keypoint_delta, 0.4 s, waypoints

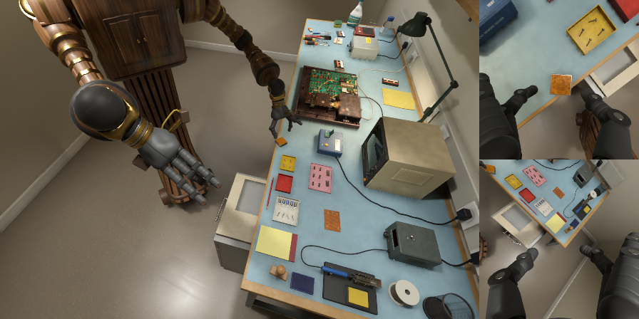R -100 442 303, 60 80 -2, 47 -36 -81, 68, tips 0 -44 145, 23 101 131, 0 42 147, -23 101 131. L 221 821 809, 23 93 -30, -85 4 -53, 70, tips 0 45 145, 23 -102 129, 0 -43 146, -23 -102 129. Camera 1713, 0 79 61, 100 0 0

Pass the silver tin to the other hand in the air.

R500500500502499496498502504t500500500i500501499m500500500r500501499 L508533488499502510488504503t500496500i500500500m500505500r500500500
